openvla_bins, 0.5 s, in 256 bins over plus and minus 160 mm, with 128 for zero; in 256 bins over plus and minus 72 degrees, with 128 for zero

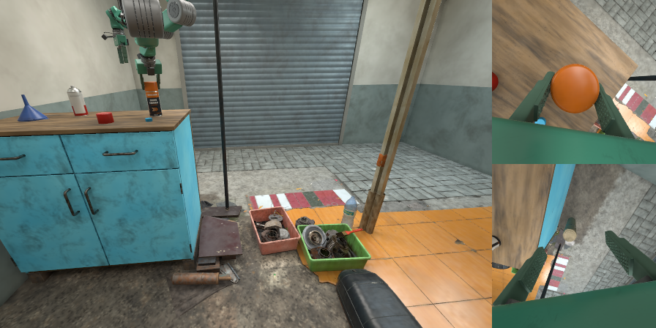R -786 -662 1327, -2 92 38, -65 -30 70, 104. L -502 -403 1091, -25 64 73, 85 -22 48, 64. Base. Camera 1128, -1 -92 -40

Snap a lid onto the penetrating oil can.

128 129 128 128 128 128 255 128 128 128 128 128 128 216 128 128 128
